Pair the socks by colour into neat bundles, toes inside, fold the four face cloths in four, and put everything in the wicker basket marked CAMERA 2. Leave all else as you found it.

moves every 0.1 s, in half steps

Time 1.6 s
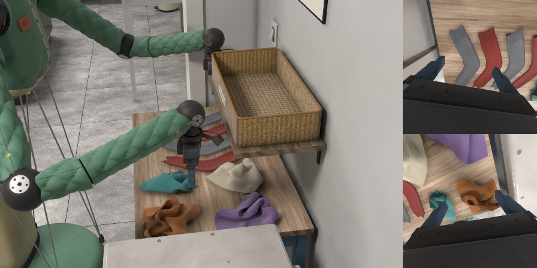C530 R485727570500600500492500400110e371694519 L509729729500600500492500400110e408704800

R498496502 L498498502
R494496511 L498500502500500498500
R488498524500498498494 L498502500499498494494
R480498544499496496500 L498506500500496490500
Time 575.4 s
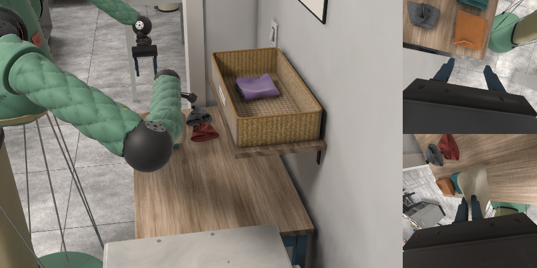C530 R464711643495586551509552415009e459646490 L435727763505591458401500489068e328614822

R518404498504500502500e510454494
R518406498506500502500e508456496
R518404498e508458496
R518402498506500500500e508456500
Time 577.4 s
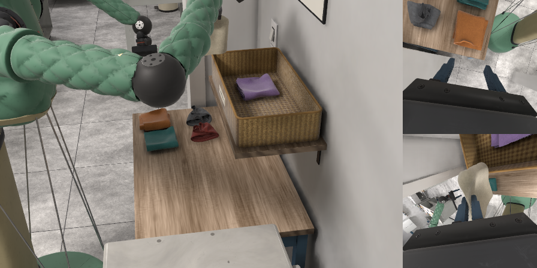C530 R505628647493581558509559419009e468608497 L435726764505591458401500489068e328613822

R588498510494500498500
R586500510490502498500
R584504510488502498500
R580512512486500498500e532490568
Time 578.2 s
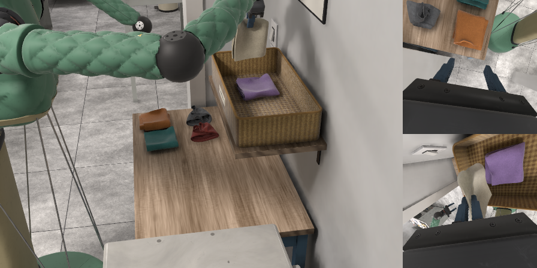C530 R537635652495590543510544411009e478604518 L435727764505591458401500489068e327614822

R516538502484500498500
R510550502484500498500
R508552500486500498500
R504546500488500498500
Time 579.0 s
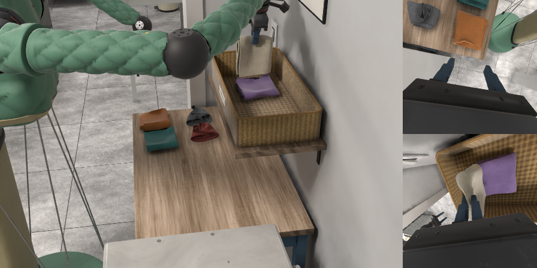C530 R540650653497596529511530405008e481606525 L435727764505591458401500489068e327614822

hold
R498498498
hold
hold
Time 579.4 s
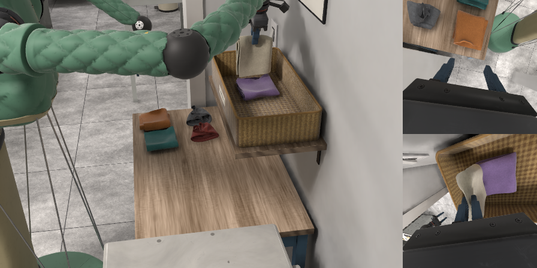C530 R540650653497596529511530405008e481606525 L435727764505591458401500489068e327614822

hold
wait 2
R496504500498500500500e506498520
R496512504
R498518506496500500500
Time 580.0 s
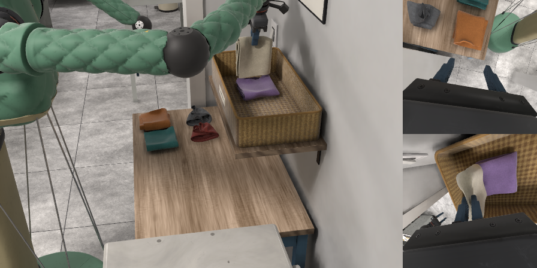C530 R540651654496596529511529405008e481606526 L435727763505591458401500489068e327613822

R498522504
R498518496
R498514486502500498500
R498512476504500500500
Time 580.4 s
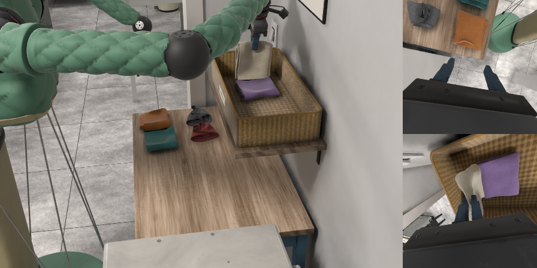C530 R540656654497596528511528405008e481608526 L435727764505591458401500489068e327614822

R500512470506500500500
R500512470508500500500
R500510472508500500500
R500512472510500502500
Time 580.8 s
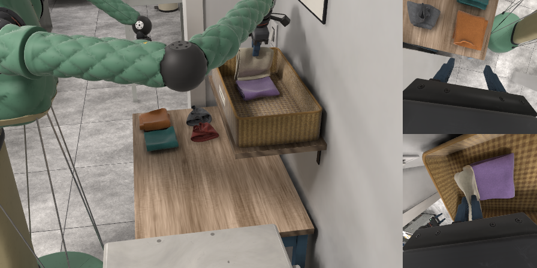C530 R541659648496594533511534406008e479612519 L435727763505591458401500489068e327614822

R502512472512500502500
R500514472512500502500e490526478
R500512470512500502500
R500514472512500502500
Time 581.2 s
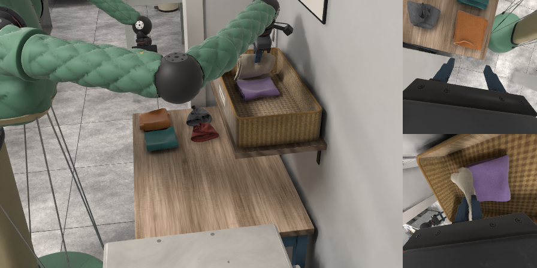C530 R541663643495591541510541409008e476617512 L435727764505591458401500489068e328613822

R500518474514502500500
R500518476514502500500
R500520476512500502500
R500520478512500502500
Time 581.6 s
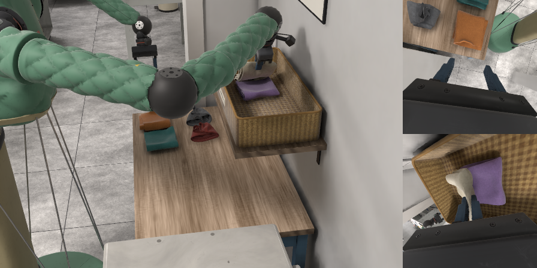C530 R542667638495587549509549413008e473623506 L435727763505591458401500489068e328613822

R500522480512500502500
R500522480512500500500
R500524480512500500500
R500522482512500500500
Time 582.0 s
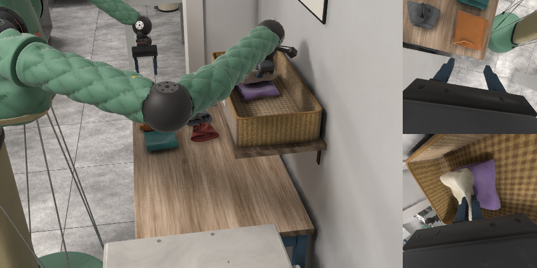C530 R542672634494583555509556417008e470629501 L435727764505591458401500489068e328613822

R498522484512500502500e494526496
R498522486510500502500
R498522488510500500500
R500520492510500500500
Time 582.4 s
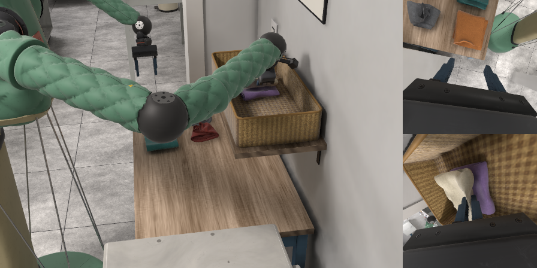C530 R542678632493579561509562422008e467634498 L435727763505591458401500489068e327613822

R498518492510500500500
R498516494508500502500
R498508494506500500500
hold
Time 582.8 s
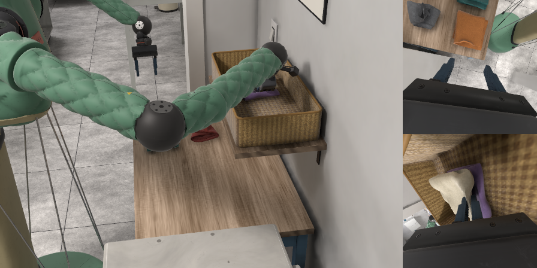C530 R543681631493576565508566425008e466638497 L435727763505591458401500489068e328613822

R498500498
hold
hold
hold
R498498496500500500506
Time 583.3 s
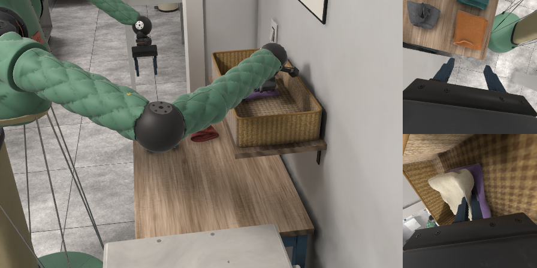C530 R543682631493575565509566425008e466638497 L435727764505591458401500489068e328613822

hold
R496496498500500500510
R496494498500500500505
R498492496498500500505
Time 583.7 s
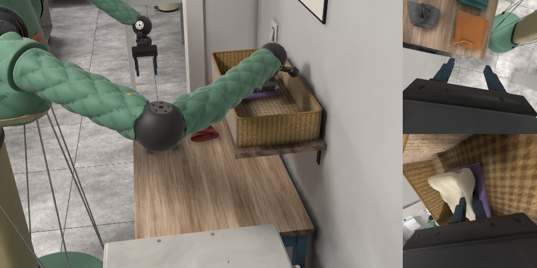C530 R543682631493576565508565425018e466638497 L435727763505591458401500489068e328613822

R498490494
R498490494498500500515
R498492492496500500500
R500490488494500498505
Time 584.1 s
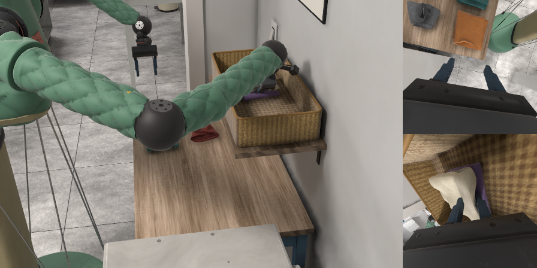C530 R543680630493577563508564423030e466637497 L435727764505591458401500489068e327613822

R500488480494500498500
R500488476492500500505
R500488474492500500500
R500484476492500498505
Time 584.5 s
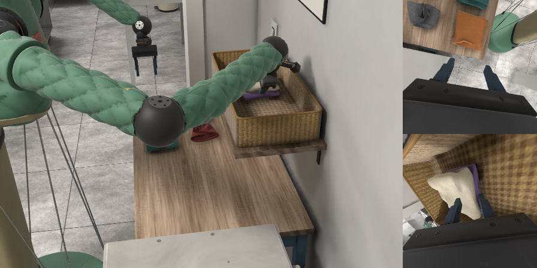C530 R543678626493580559509559420040e466634495 L435727763505591458401500489068e327613822

R498476478488500498500
R496466484486500498504e516464516
R494460490484500498500
R492456492484500498500
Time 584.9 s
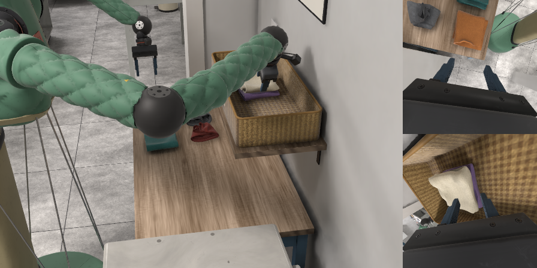C530 R543673623495586551509551415049e466626495 L435727763505591458401500489068e328613822

R488454498482500498500
R486454504482500498500
R486460508484500500500 L498496498
R488470508488500500500
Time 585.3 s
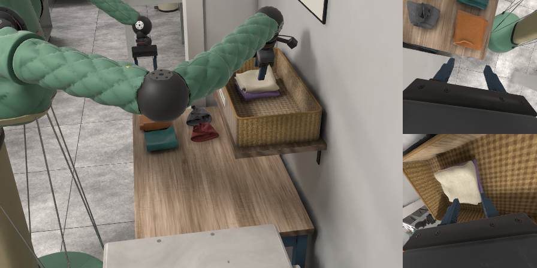C530 R541664623496592540510540409049e469618498 L435727764505591458401500489068e328613822

R492482504
hold
hold
R492498510496500500500e516492528
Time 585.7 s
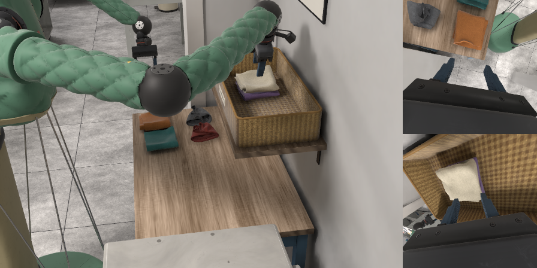C530 R540662624496593537510538408049e470617499 L435727764505591458401500489068e328613822

R488498528492500498500e522486540 Le510508498
R482500548486500498500
R480504554482500498497
R480504556482500498500
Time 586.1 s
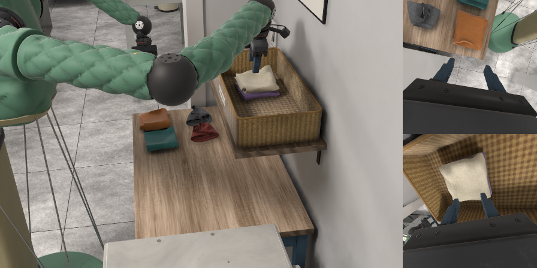C530 R537663633497596528510528405046e475613508 L435727764505591458401500489068e327614822

R480506550482500498500
R482510542482500498500e530480574
R484510536482500498497e526482570 Le512508500
R484510528480500498500
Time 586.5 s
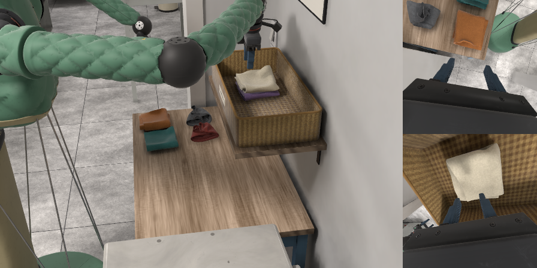C530 R534666643498599515510515402043e479608520 L435727763505591458401500489068e327614822

R486510524482500496500
R488518516484500498500
R490518510486500498500
R488522508486500498500
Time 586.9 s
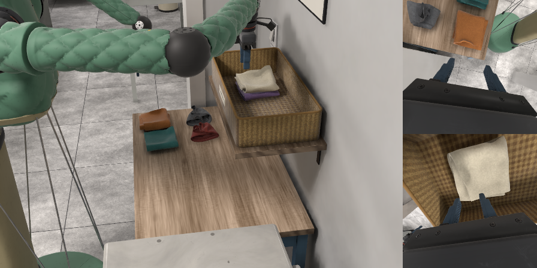C530 R532669648500600502511502401043e482606529 L435727764505591458401500489068e327614822

R490526504488500498500
R492526502490498498500
R492528500490500500500
R496524500494500500500
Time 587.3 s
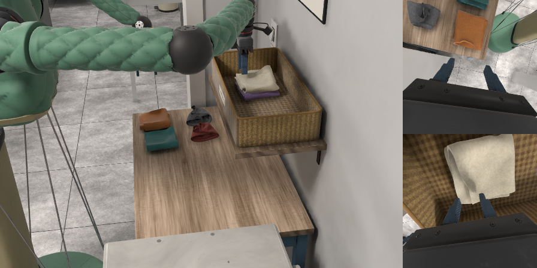C530 R530676649500600494511494401043e484607534 L435727764505591458401500489068e327614822

R498518498e506510522
R498514496e504508516
R496514496
R496514498
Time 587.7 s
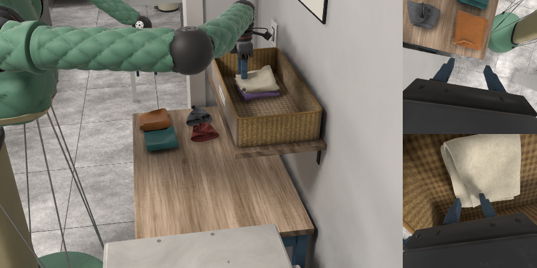C530 R530680649501600493511493401043e484608535 L435727764505591458401500489068e327613822

R498508498500500500497
R498508498
R498504498
R498500498
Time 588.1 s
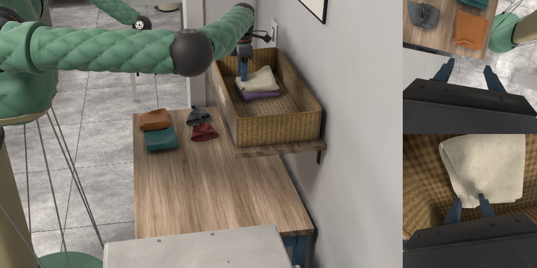C530 R530682649500600493511493401040e484610535 L435727764505591458401500489068e327613822

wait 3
R498498498500500500503
hold
hold
R498500498500500500497
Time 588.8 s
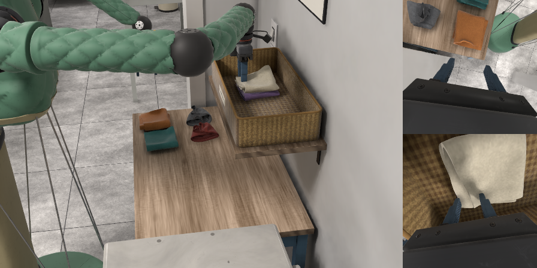C530 R530682649500600493511493401043e484610535 L435727764505591458401500489068e327613822

R496500498500500500490
R496502500
R496502502502500498496
R494500504
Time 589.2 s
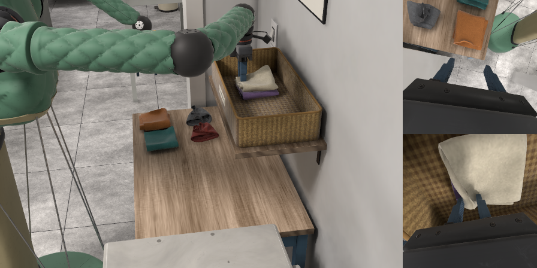C530 R530683650501600493511493401029e484610536 L435727764505591458401500489068e327613822

R494498504500500500493
R494498506
R494500506500500500497
hold
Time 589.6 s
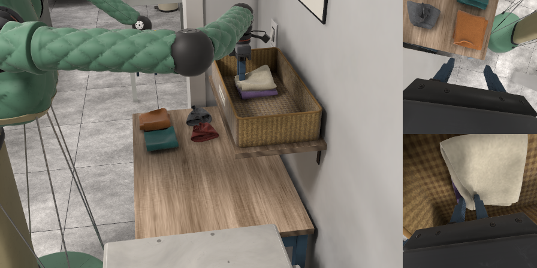C530 R529683651501600493511492401022e485610537 L435727764505591458401500489068e327613822

R496498500
hold
hold
R498500498
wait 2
R498498498502500500500
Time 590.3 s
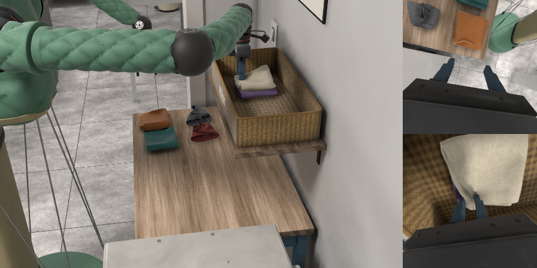C530 R529683652501600493511493401022e485610537 L435727764505591458401500489068e327613822

R498498500504500500508
R496498502
R496498502504500500514
R498498504506500500500
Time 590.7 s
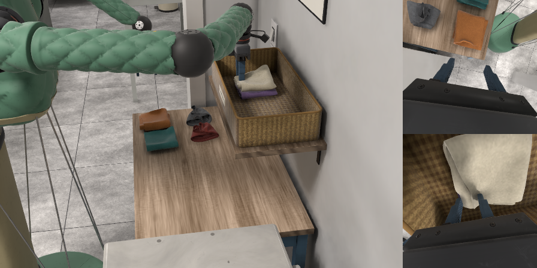C530 R529683653501600495511495401036e485611537 L435727764505591458401500489068e327613822

R498498504506500502505
R498498504
R498496504504500500500
R496492506506500500500
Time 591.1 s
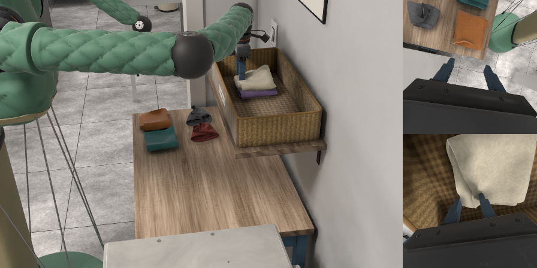C530 R529682654500600498511498401041e484612537 L435727764505591458401500489068e328613822

R496486506506500500500
R496482504506500500500
R498478502506500500504
R500472500506500500500e502496506 Le512508502
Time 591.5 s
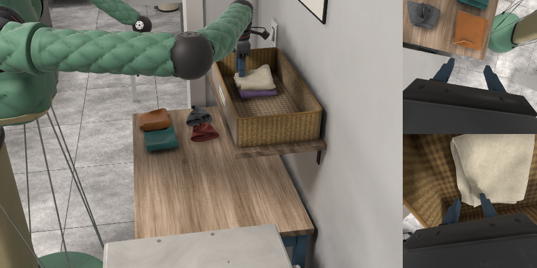C530 R529679655500600502511502401045e484612535 L435727764505591458401500489068e327613822

R502466498508500500500e502494506
R502462496508500502500e500494502 Le512508500
R502458494510500502503
R500456492512500500500
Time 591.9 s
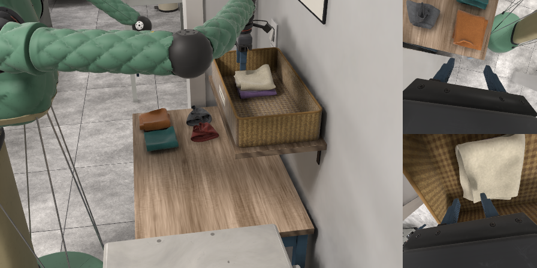C530 R530671655499600508511509401048e483609532 L435727764505591458401500489068e327614822

R498454486512500500500
R496452480514500502500
R496452476514500502500
R496458478512500502500
